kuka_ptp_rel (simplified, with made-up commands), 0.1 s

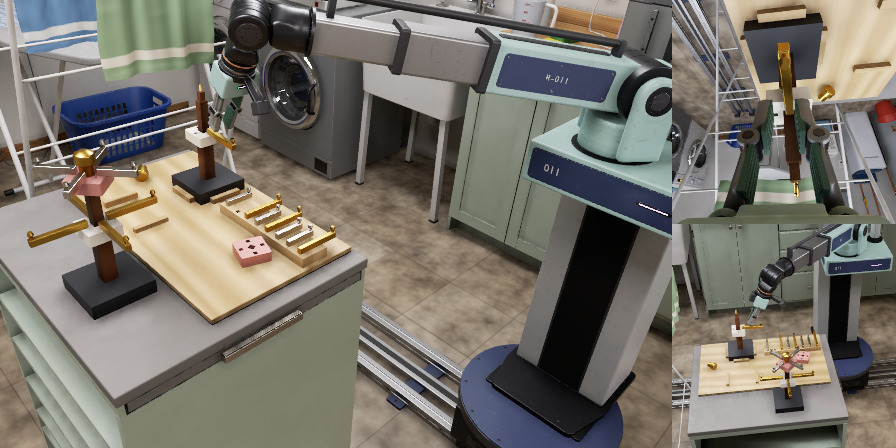R joints 37 98 137 127 -20 -82 55, 624 -532 184, 1 -43 -90, 100 -4 3, 20. Torso joints 654. Base. Camera 1222 390 635, -60 -60 -53, -72 69 4

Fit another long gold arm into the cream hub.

PTP_REL {A1 0.36, A2 0.37, A3 -8.7, A4 -8.7, A5 3.32, A6 -0.15, A7 7.57}
